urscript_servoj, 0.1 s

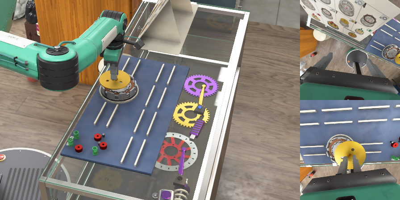R joints 99 37 -104 112 -87 79 -98, 520 -129 118, 0 0 -100, -14 -99 0, 17. L joints 116 53 -99 103 -73 97 -130, 560 290 304, 0 0 -100, 0 -100 0, 110. Torso joints 743. Base. Camera 626 -1501 1170, 1 76 -65, 100 0 2
servoj([1.7247, 0.6432, -1.8229, 1.9631, -1.5186, 1.3754, -1.7065]) # right
rq_move(217) # right
servoj([2.0181, 0.9210, -1.7356, 1.7936, -1.2670, 1.6991, -2.2705]) # left
rq_move(0) # left
set_torso([0.743])
set_base([0.000, 0.000, 0.0000])

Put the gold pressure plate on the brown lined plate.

servoj([1.7197, 0.5744, -1.8270, 1.9209, -1.5178, 1.3607, -1.8372]) # right
rq_move(255) # right
servoj([2.0179, 0.9220, -1.7357, 1.7955, -1.2672, 1.6981, -2.2697]) # left
set_base([0.000, 0.000, 0.0005])
